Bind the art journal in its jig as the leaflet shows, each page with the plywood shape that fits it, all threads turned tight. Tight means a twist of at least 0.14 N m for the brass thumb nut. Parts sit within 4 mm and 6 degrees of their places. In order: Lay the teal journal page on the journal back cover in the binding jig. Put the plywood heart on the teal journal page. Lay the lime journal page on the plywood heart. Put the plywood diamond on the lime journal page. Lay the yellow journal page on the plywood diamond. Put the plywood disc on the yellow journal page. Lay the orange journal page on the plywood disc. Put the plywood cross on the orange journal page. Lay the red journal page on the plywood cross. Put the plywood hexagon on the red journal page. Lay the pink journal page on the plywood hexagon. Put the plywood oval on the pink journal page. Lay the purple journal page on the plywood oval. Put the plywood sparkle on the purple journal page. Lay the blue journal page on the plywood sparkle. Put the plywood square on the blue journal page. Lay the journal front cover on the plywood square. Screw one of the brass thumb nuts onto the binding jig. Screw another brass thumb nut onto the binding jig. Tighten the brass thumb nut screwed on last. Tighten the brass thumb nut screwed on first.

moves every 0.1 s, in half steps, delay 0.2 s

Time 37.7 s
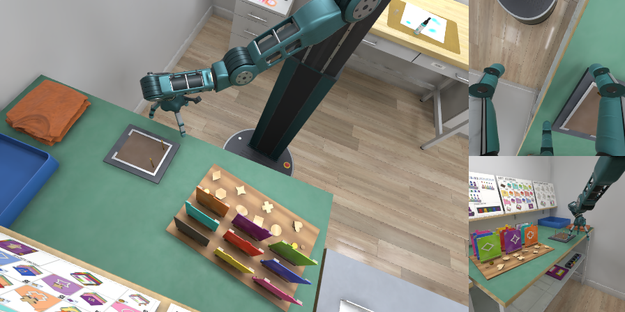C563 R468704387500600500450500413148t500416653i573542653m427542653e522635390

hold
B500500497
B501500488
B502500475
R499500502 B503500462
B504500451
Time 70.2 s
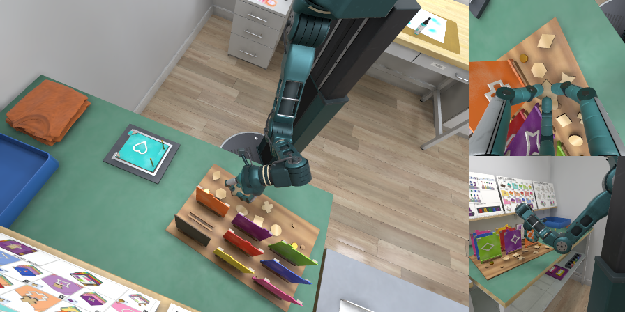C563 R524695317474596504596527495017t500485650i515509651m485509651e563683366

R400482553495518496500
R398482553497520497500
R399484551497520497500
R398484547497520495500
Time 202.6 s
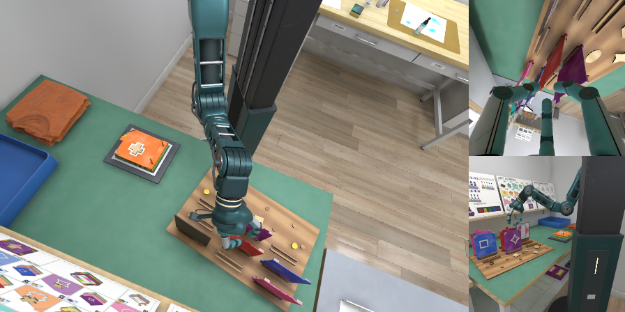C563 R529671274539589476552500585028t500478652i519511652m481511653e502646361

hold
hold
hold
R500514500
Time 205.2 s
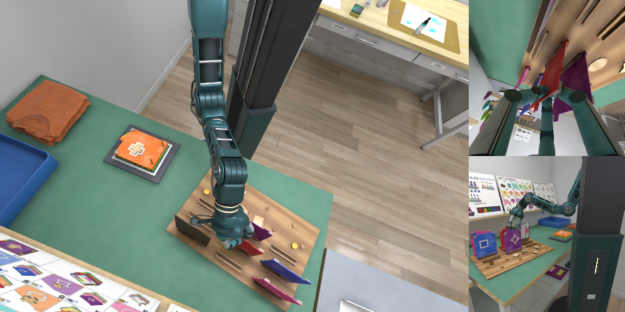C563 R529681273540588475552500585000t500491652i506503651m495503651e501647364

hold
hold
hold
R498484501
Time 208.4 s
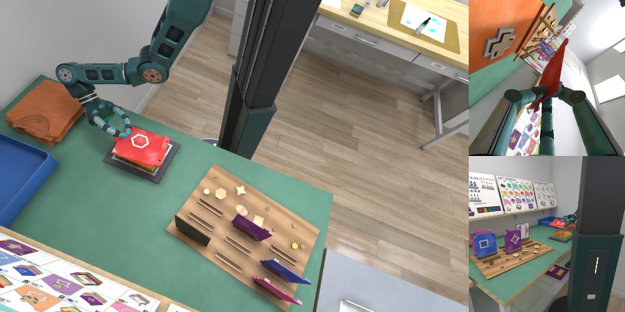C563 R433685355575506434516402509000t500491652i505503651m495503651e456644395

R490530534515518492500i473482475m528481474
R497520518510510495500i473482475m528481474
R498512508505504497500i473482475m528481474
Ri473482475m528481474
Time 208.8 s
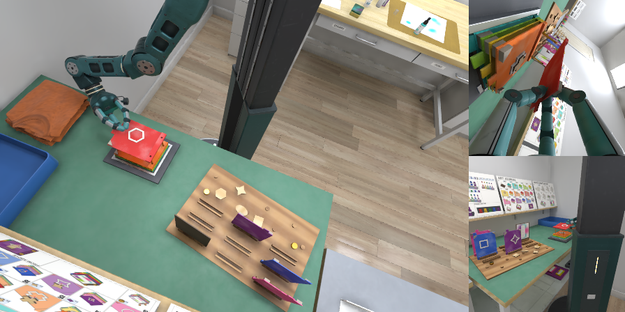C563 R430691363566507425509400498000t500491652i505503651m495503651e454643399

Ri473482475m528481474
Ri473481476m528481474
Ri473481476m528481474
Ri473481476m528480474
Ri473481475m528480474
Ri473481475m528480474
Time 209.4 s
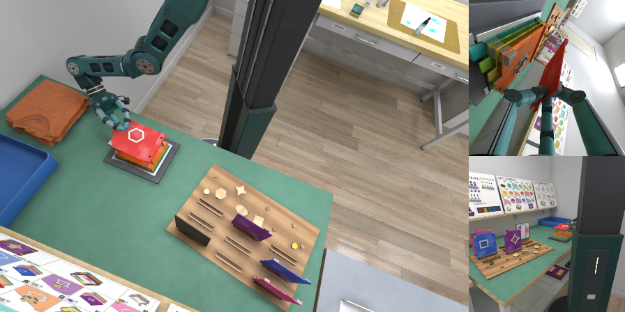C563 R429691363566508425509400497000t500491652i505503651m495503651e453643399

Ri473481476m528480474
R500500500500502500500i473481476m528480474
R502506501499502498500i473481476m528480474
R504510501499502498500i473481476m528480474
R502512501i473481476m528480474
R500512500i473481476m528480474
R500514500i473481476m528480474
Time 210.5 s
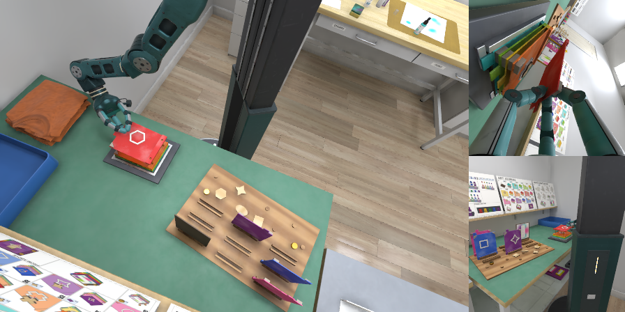C563 R430695364565508424508400497000t500491652i506503651m495503651e452642399

Ri474481476m530482472
Ri474481476
Ri474481476
Ri474481476
Ri474481476
R500498500502500501500t500520487i479485483m524486480
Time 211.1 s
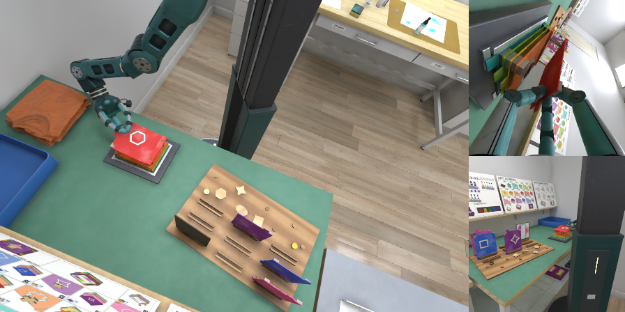C563 R430696363565508424509400497000t500491652i505503651m495503651e452642399

R501496498511500503500t500507496i492494495m509495494
R501496496522500509500t500499500i501500500m499500500
R504500495528500517500t500499500
R504504493529500521500t500499500i501501500m499501500
R506510493529500523500t500499499i502501499m499501499
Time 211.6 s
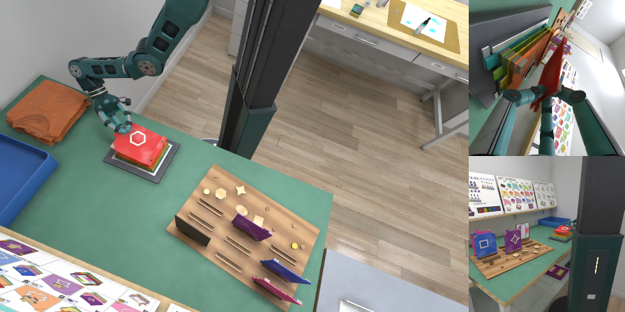C563 R430695363564519426513402486002t500488653i507504652m493504652e459646397

R506512493529500523500t500496499i505503500m494503500
R506514493529500523500t500490499i510506500m490506500
R503512497529500523500t500490500i509505501
R491506510525500522500t500495501
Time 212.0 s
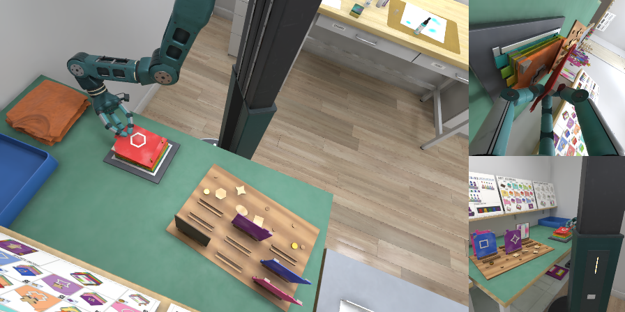C563 R431698362559545432529411466010t500485652i510506651m490506652e469649394

R479502523521500519500
R474500530518500516500
R475498528513500512500
R482498520508500507500
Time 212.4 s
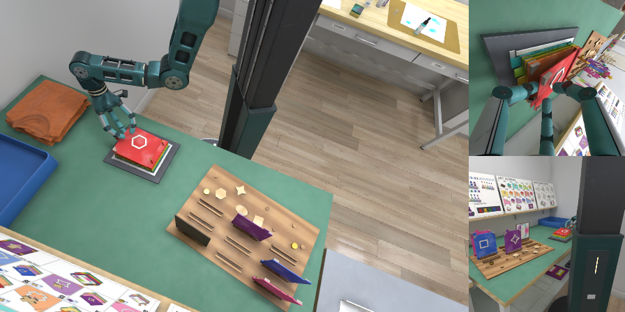C563 R428700365550564442542423451026t500477653i518510652m482510652e472650393

R490500512t500501500
R499500504502500501500
hold
hold
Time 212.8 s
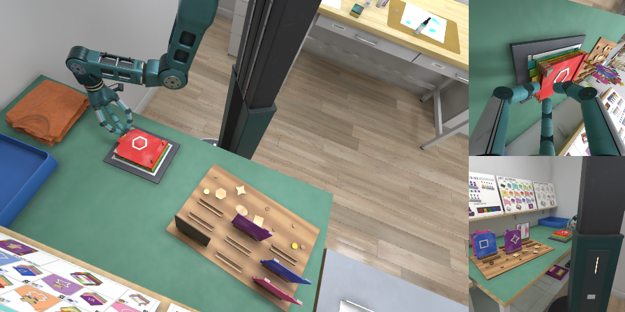C563 R425700369547569446545428447025t500478653i518510652m482510652e471650393

hold
hold
R504486495500490506500t500495500i506503501m495503501
R510470488502480515500t500490500i510506501m490506501
R518462482502474520500i509505500m491505500
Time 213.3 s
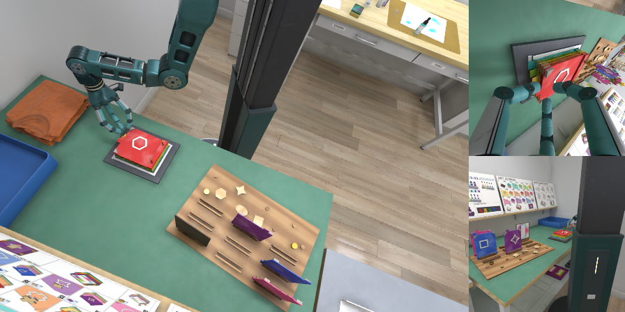C563 R425700369547570446545428447026t500478653i518510652m482510652e472650393

R528464475502470520500
R543470469501468519500
R555474462501468519500
R567480458501466519500
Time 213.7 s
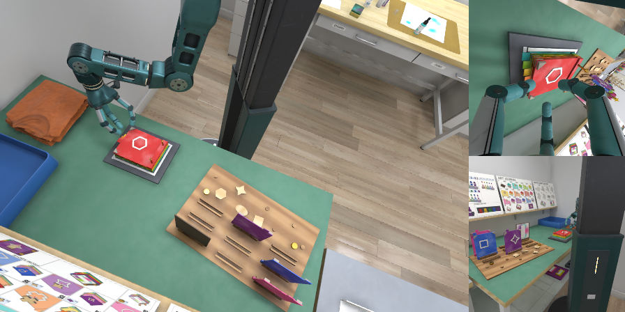C563 R429693365546577457564437457046t500469653i527516652m473516652e479652392

R577486454499466518500
R583490454499466516500
R585492455499466516500
R583492454497466516500
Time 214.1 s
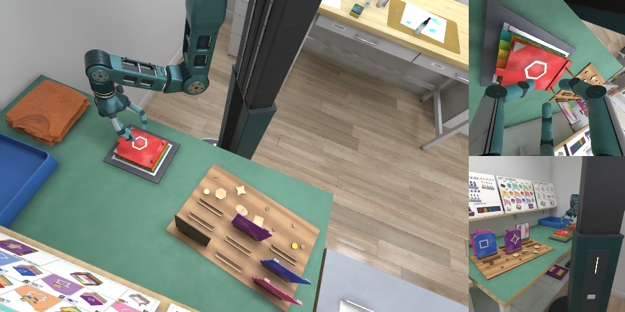C563 R443689356544584468581447474047t500469653i528516652m472516652e492653393

R578494455497466516500
R577498454498466514500
R576502456498466514500
R578506457498466514500
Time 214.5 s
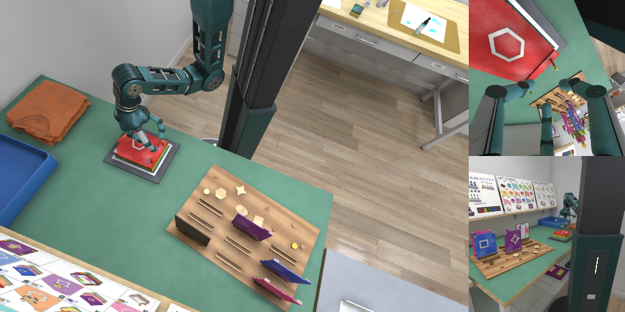C563 R460688347540589479591458496047t500469653i528516652m472516652e500653400

R577508459497466516500
R575510460497466516500
R572512461498466514500
R570516461498464512500
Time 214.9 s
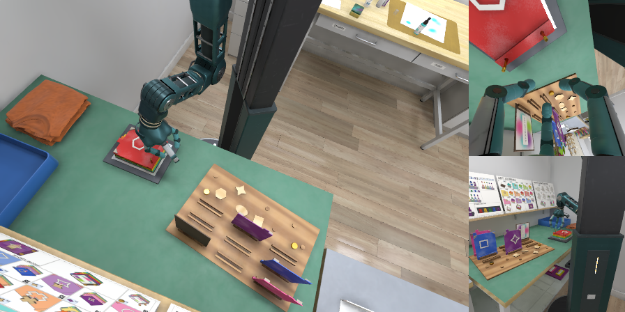C563 R476689339533594488593469519047t500469653i528516652m472516652e498652406

R568518460497464511500
R567518459496466513500
R567520459498466514500
R568520460498464514500
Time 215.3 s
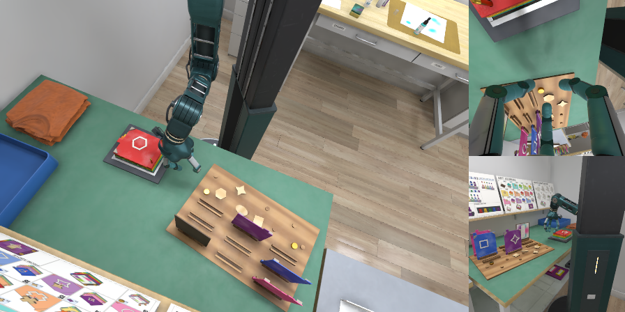C563 R490693331526596494588479542047t500469653i528516652m472516652e494653404

R567520459498464514500
R563522463497466516500
R560524466497466516500
R557526471499466516500
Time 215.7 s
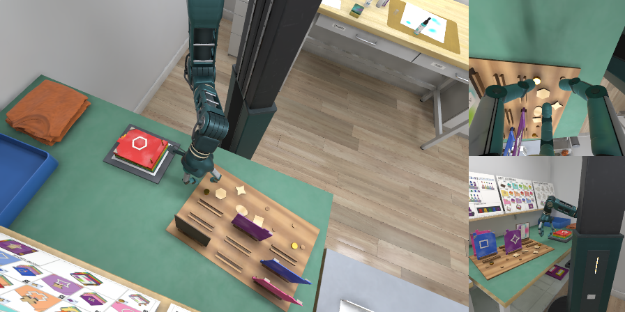C563 R504697322516599499576489563047t500469653i528516652m472516652e493653396

R550526473500466515500
R537522480498472512500
R526518485499478510500
R516512490498486506500
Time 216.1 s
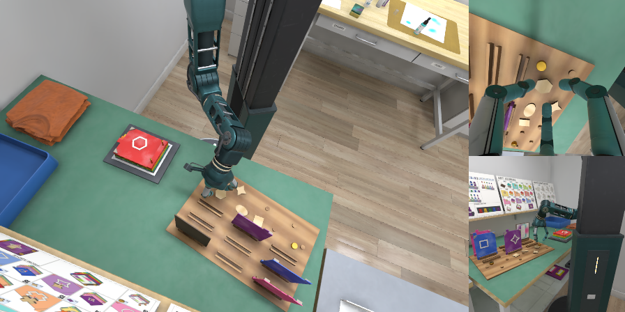C563 R514702316504600501560497580047t500469653i528516652m472516652e496653389

R507506496499492502500
hold
hold
R500500500
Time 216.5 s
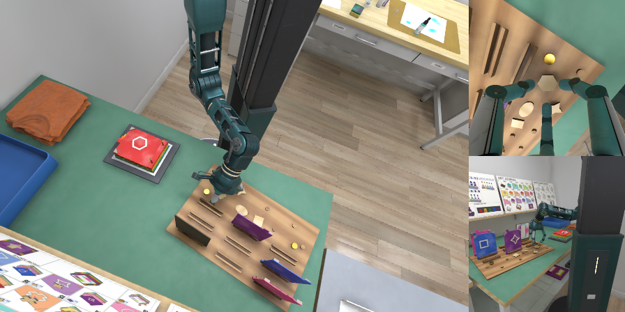C563 R517705315500600500552500585047t500469653i528516652m472516652e497653388

hold
hold
R500520500
R499538502499500502500t500504500i498499500m502499500
R499540502t500506500i496498500m504498500
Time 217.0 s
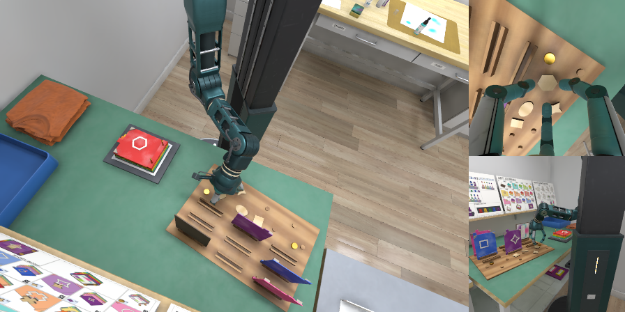C563 R517706314500600500552500585047t500469653i528516652m472516652e497653388

R501528502t500506500
R502516501t500506500i496498500m504498500
Rt500506500i496498500m504498500
Rt500506500i496498500m504498500
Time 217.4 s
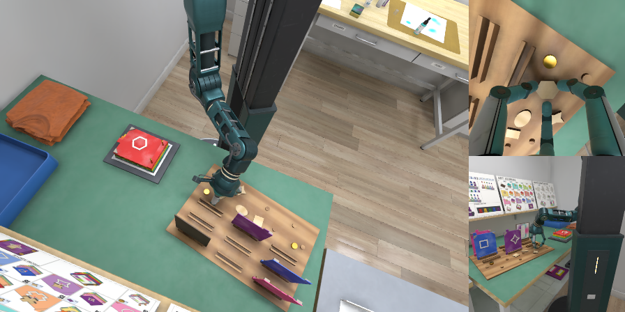C563 R517712315499600500552500585037t500476653i524514652m476514652e497653388

Rt500502499i499499499m501499499
Rt500504498i494497498m505497498
Rt500506497i492496497m507496497
hold
hold
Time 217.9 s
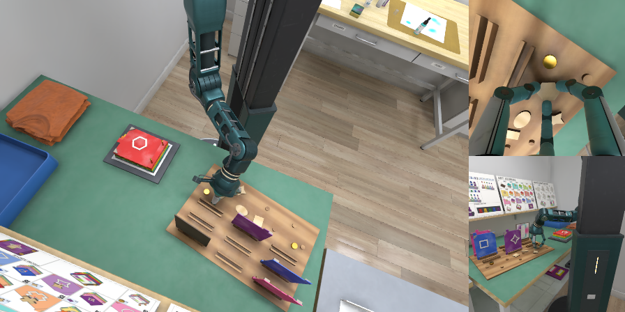C563 R517712315499600500552500585031t500479652i522513652m479512652e497653388

Rt500503499i494497498m505497498
Rt500503499i493496497m506496498
Rt500503499i492495497m507496497
Rt500504499m508495497
Ri491495496
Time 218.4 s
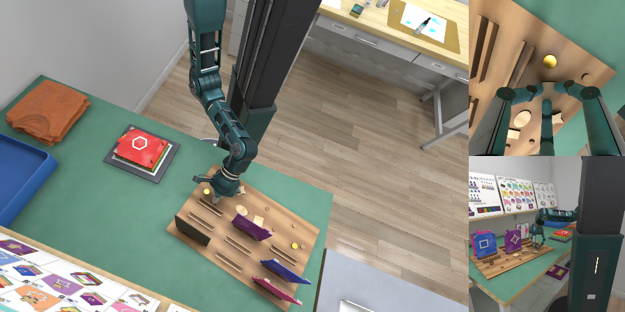C563 R518712315499600500552500585024t500484650i519511651m481511651e497653388

Rt500504498
R498498499
R498490499
R500484500
R500484500
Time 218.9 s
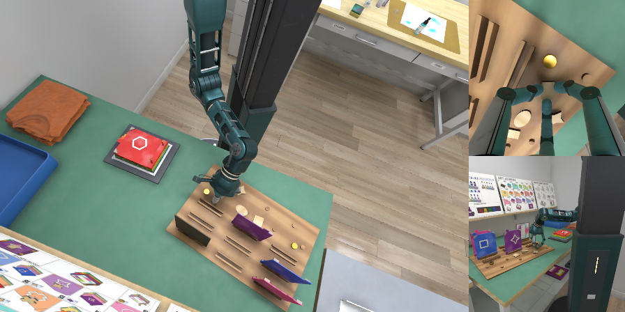C563 R517711315499600500552500585024t500484650i519511651m481511651e497653388

R499490502
R500496500
hold
hold
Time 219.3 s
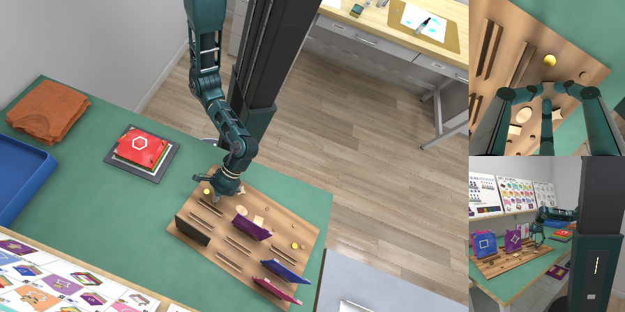C563 R517709315499600500552500585023t500484650i519511651m481511651e497653389

R498486501
R493470504500504500500
R473462513501512498500
R452462521501518498500
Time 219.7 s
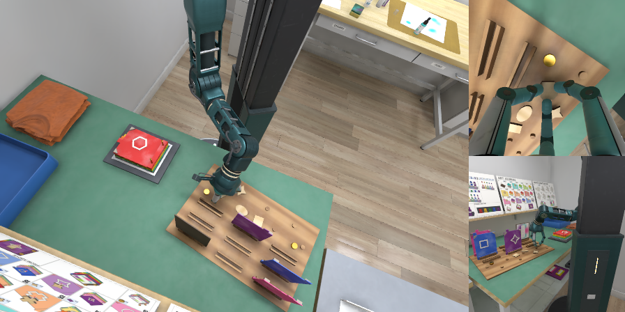C563 R517706315499600500553500585023t500484650i519511651m481511651e497653389

R428462532501524498500
R411462540501528498500
R403464546502530499500
R402464548502528501500
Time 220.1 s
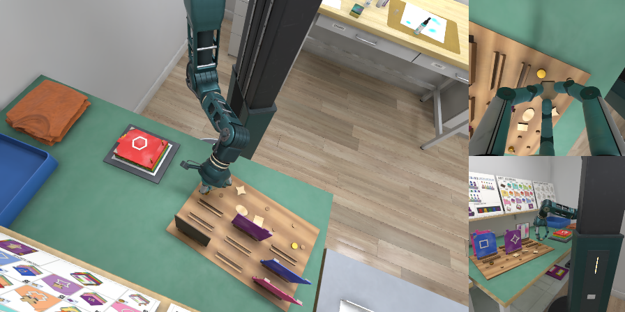C563 R503698321501600500566499575023t500484650i519511651m481511651e493653396

R404466548504528501500
R403468550504528499500
R401470550504528499500
R401474552504530499500
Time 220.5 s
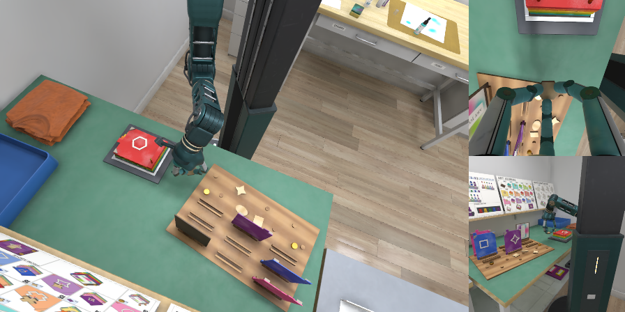C563 R483691331503600501580497560023t500484650i519511651m481511651e493653404

R400480553504530499500
R402488556504532501500
R401504558503532503500
R405522557503530505500
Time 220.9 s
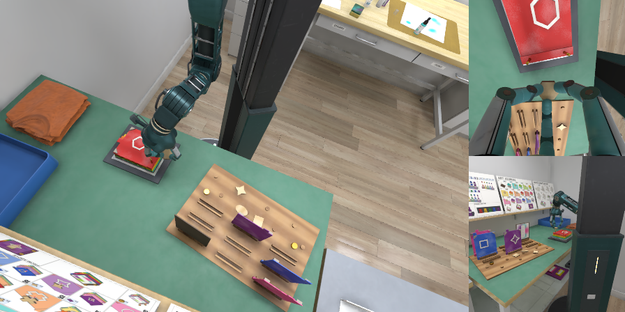C563 R463686343505600503591494541023t500484650i519511651m481511651e498652405

R410544554500528506500
R423558548498528508500
R443554537498522508500
R464542523498514506500
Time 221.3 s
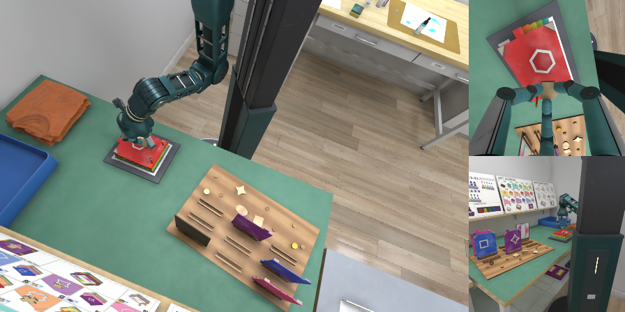C563 R445694354504600502598496522023t500484650i519511651m481511651e503652404

R482528511499508504500
R493514504
R496504501
R498502501499500502500
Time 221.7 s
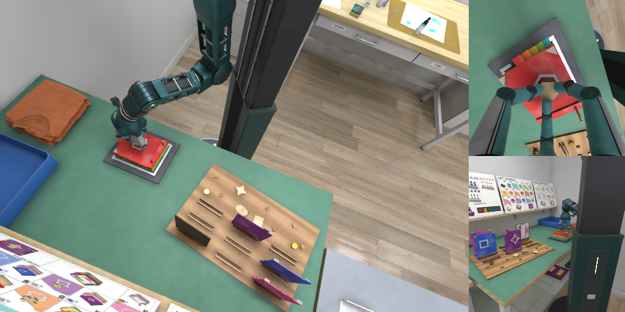C563 R440700357502600500599498514023t500484650i519511651m481511651e505652404

hold
hold
hold
R500506500
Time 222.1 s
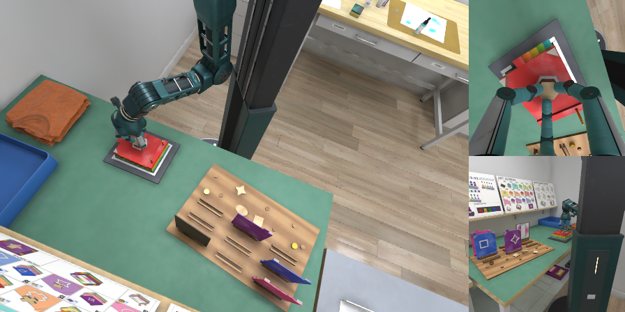C563 R440700357501600500599499514023t500484650i519511651m481511651e505652404

R500510500
R500512500
R500508500
R500506500
R500506500498500499500
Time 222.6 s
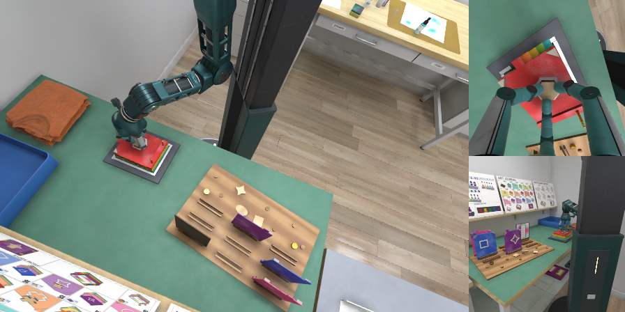C563 R440702357501600500599499514023t500484650i519511651m481511651e505652405

hold
hold
Rt500499500i495497498m504498498
Rt500490501i503502500m497502500
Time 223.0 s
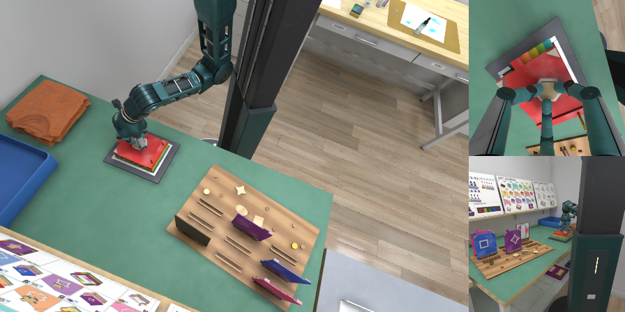C563 R440703357501600499599499514023t500484650i519511651m481511651e505652405

Rt500485502i508504501m492505501
Rt500485502i509505502m491505502
Rt500492501i506504501
Rt500498500i504503501
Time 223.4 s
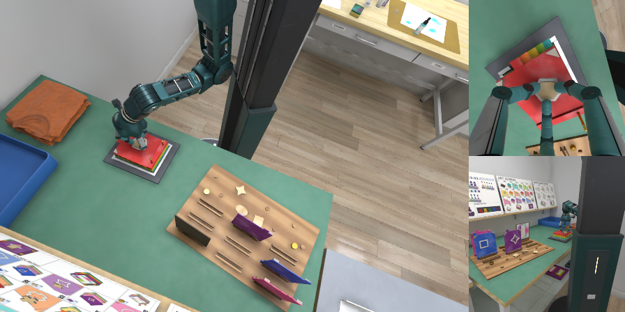C563 R440703357501600499599499514038t500473652i523513652m476514652e505652405

hold
hold
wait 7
R501482498t500505500i495497500m505497500
R504462495498498499500
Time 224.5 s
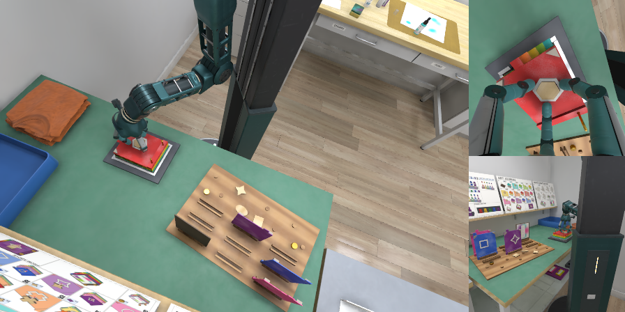C563 R440703357501600499599499514047t500468652i528516653m472516653e505652405

R516448482495492496500t500505500m505497499
R533446468493484494500t500505500i495497499m505497499
R549446450490478493500t500502500i498499500m501499500
R560448432488474490500t500503499i495497498m505497498
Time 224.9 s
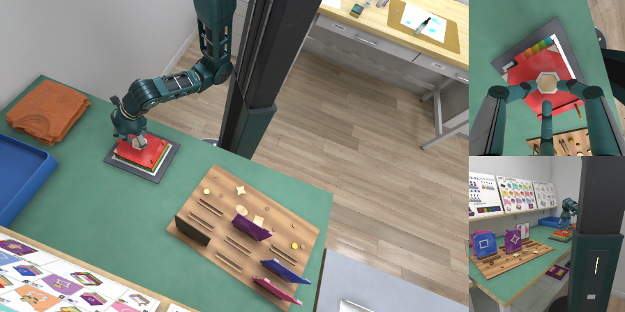C563 R442695355502600497598498518036t500474652i523513653m477513653e504652405

R567458422488476490500t500502500i498499500m501499500
R569468416490478491500t500502499i497499499m503498499
R573476416490480491500t500505499i494497498m506497498
R573478416490480491500t500500501i499500500m500500501
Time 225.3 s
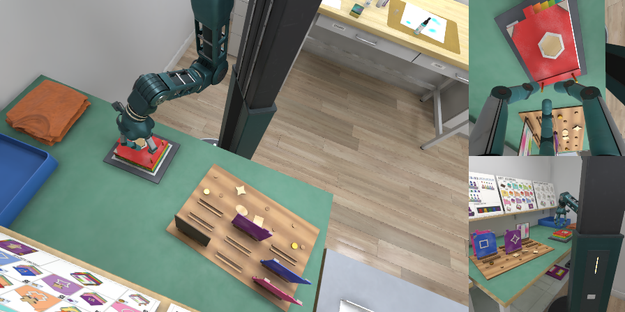C563 R455686341508599491594495535028t500477652i519511652m481511652e499653403

R575478418490480491500t500502499i497498499m503498499
R575478416492480491500t500498501i503502502m497502502
R575478416492482493500
R573480416492484493500
